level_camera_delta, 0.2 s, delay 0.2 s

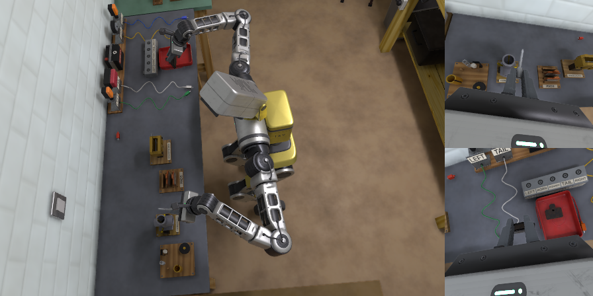R -374 1322 1056, -55 84 -4, -7 0 100, 21. L -304 1300 294, -73 68 7, 10 0 100, 13. Base. Camera 1505, -8 92 39, 100 9 0

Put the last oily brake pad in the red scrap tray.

R514524595501500492479 L500500500500500500488 B500500500
